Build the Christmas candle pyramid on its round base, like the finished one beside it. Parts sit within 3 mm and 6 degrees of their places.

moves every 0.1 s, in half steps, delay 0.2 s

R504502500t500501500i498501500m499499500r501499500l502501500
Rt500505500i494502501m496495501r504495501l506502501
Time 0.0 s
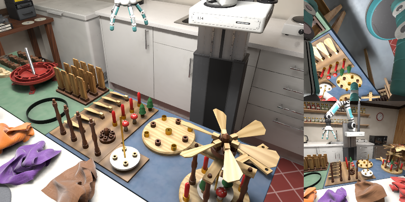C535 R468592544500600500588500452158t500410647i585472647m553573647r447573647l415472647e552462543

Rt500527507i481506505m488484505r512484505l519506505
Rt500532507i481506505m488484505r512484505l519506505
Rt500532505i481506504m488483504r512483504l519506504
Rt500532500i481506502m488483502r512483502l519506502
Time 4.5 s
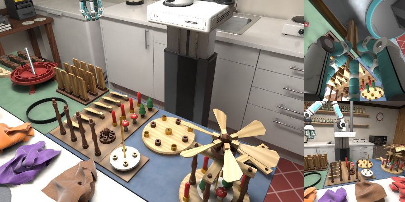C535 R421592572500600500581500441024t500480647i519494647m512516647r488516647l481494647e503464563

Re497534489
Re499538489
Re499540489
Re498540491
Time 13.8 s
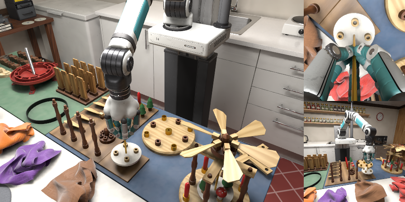C535 R476633397499600499574500433002t500491646i508497646m506506647r495507647l491498647e510520491

R576488568
R576490568t500508496i489504493r505494496l508501496
R576488568t500507496i490504494r505495496l507500496
R578488568t500508496i489504493r505494496l508500496
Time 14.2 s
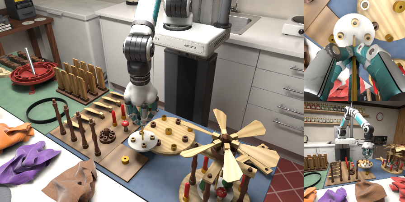C535 R492629411499600499574500433002t500491646i508497646m506506647r495507647l491497647e518508500

R571494564t499508495i488504492m496492495r506493495l509501495
R558504552t499509495i487505492m495492495r507492494l510501495
R540514536
R519518520t499506496i490504494m497494497r505495496l506500497
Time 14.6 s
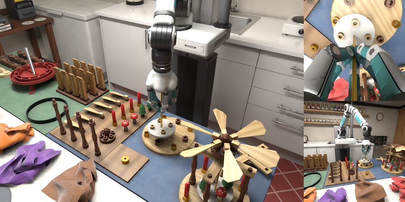C535 R508628424499600499574500433002t500491646i508497646m506507647r495508647l491497647e524500509

R506514508
R503508505
R501502504502500501500
hold
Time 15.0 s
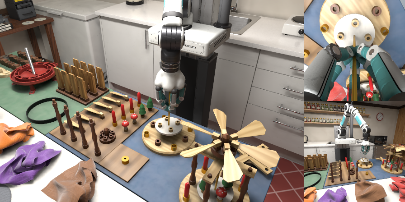C535 R512631427500600500574500433002t500491646i508498646m506507647r495508647l491497647e525500509

hold
Rt499506497r505494496l506502497
hold
hold
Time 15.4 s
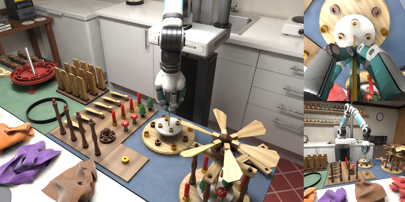C535 R512631427499600501574501433002t500492646i508498646m506507647r495508647l492496647e525500508

hold
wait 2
Rl506503496
R498500506
hold
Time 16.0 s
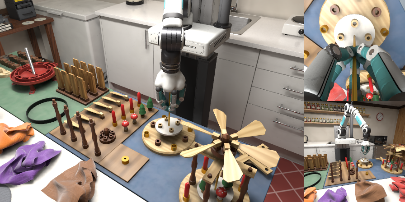C535 R512631427499600501574501433002t500492646i508498646m506507647r495508647l492497647e525500508

hold
hold
R501500504500502500500
R499500504502506501500
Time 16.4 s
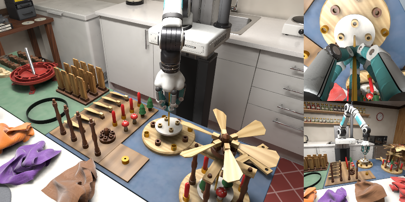C535 R512631427499600500574501433002t500492646i508498646m506507647r495508647l492497647e525500509

R499500504502506501500
R501500504502506501500
hold
hold
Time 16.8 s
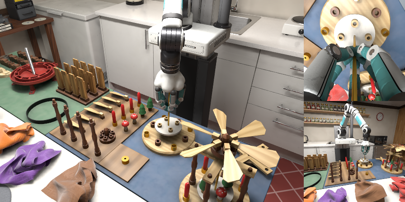C535 R511631428499600502572502431002t500492646i508498646m506507647r495508647l492497647e525500508

hold
hold
hold
Rt499505497m496493495r505493495l505504496
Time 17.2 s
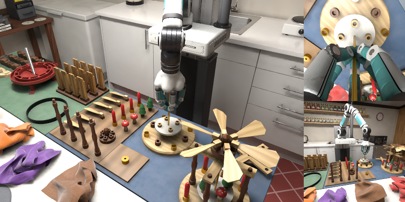C535 R512631428499600502571502430002t500492646i508498646m506507647r495508647l492497647e525501508

hold
hold
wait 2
R501500502t499505497l506502497
R501502502
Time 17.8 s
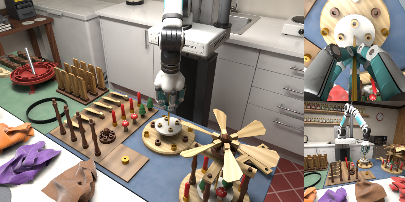C535 R512631428499600502571502430002t500492646i508498646m506507647r495508647l491498646e525501508

R501504504
R501506504
R499506504
R499506502
R501508504500502500500
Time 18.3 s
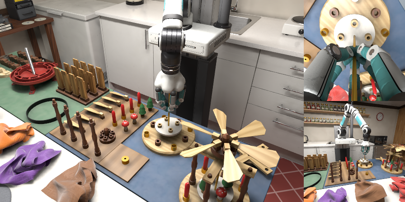C535 R512632428499600502571502430002t500492646i508498646m506507647r495508647l491498647e525501507

R501510504500506500500
R501512504500508500500
R501512504500508500500
R501508504
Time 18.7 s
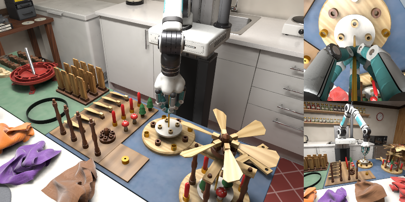C535 R512634428499600502569502428002t500492646i508498646m506507647r495508647l491498647e525502506

hold
hold
Rt500497500i502499500m501502500r499502500l498499500
hold
Rt500497500i502499500m501502500r499502500l498499500
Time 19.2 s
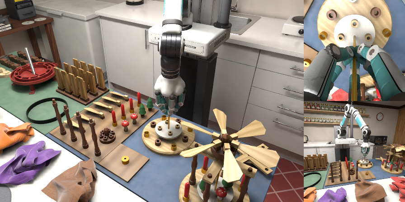C535 R512635428499600502567502426002t500492646i508498646m506507647r495508647l491498647e525502506

Rt500497500i502499500m502502500r499502500l498499500
Rt500497500i502499500r498502500
Rt500497500i502499500m501502500l498499500
Ri502499500m501502500r498501500l498499500
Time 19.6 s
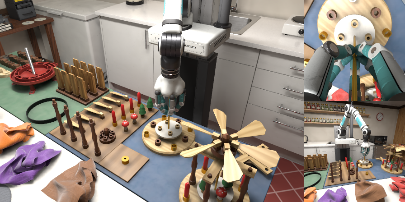C535 R512635428499600502567502426010t500487646i512497647m508510647r493511647l488496647e525502506

Rt500498501i502499500m501502500r498501500l498499500
Ri502499500r498501500l498499500
Ri502499500m501502500r498502500l498499500
Ri502499500m501502500l498499500
Ri502499500m501502500r499502500l498500500
R499500502i508497500m505507500r495507500l492498500
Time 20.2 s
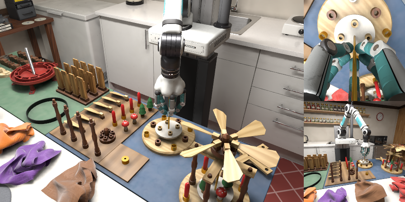C535 R512635428499600502567502426017t500484647i515495647m510513647r490513647l485495647e525502506

R499488502l492498500
R501472504i508497499m505507499r495507499l492497500
R501446504i509497500m505507499r495507499
R501426504i509497500m506508499r495507499
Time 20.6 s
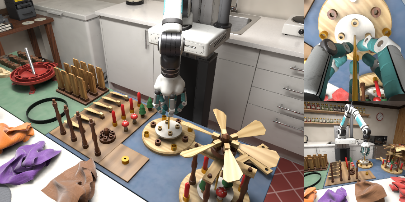C535 R512634427499600502567502426026t500484647i521493646m514519647r486519647l479493646e525502506

R499416502m507509501r493509501
R499416504500502500500m506507501r494508501
R496426505500510500500
R491440504501522502500
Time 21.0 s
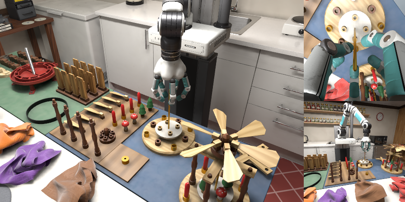C535 R511616428499600502567502426043t500484647i531490646m521529646r479529647l475492647e526496516

R482464505501538502500
R475486507501552504500m500501500
R471496508500562506500
R471500506500566506500
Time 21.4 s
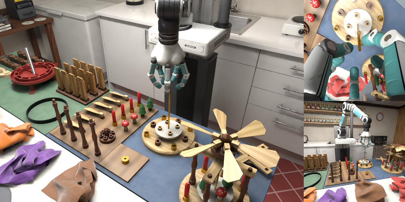C535 R508607428498600503545504411047t500484647i531490646m523531647r477532647l475492647e526494520

R471502508500566506500
R471504508500564506500
R471510508498564506500
R471520508498566508500
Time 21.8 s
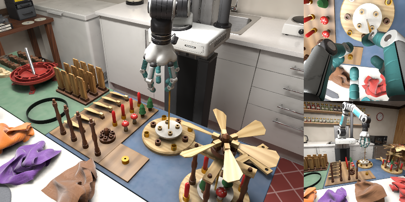C535 R501607429495600505497505400047t500484647i531490646m523531647r477532647l475492647e524494519

R470530510498566508500
R471534508498564508500
R471536508497564510500
R471536508497564510500
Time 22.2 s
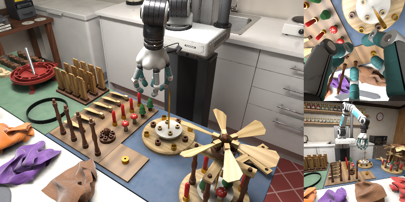C535 R495613430493600507450502413047t500484647i531490646m523531647r477532647l475492647e522496516

R471536508495566509500
R471536508495566509500
R473536509495564509500
R473536509493564510500
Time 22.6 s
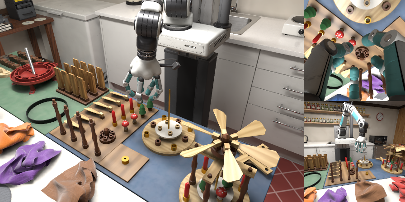C535 R488621431490599509415496447047t500484647i531490646m523531647r477532647l475492647e519499512

R471536508493564510500
R471536508493564510500
R471534508493566510500
R471536508493566510500
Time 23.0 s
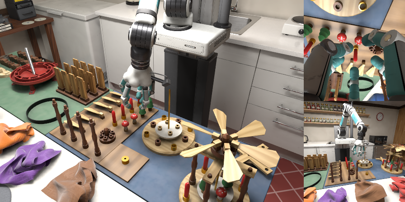C535 R481629432487599510401488493047t500484647i531490646m523531647r477532647l475492647e516502508

R471536508493564510500
R473538509493560510500
R477544508493552510500
R481548507493540509500
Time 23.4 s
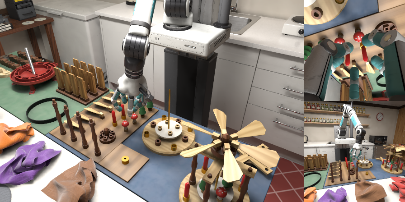C535 R475637433485598512410481540047t500484647i531490646m523531647r477532647l475492647e513506503

R490542505496522505500
R497530503498508501500
R501516504
hold
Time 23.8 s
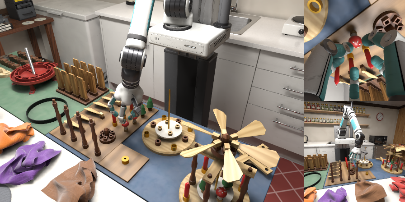C535 R472646434484598512421479558047t500484647i531490646m523531647r477532647l475492647e510511499

hold
hold
R499514502
R500530500
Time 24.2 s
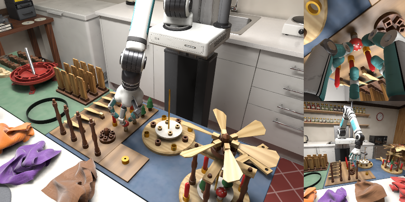C535 R472646434484598512421480557047t500484647i531490646m523531647r477532647l475492647e510511499

R499538502
R501538502
R501530502
R501518504
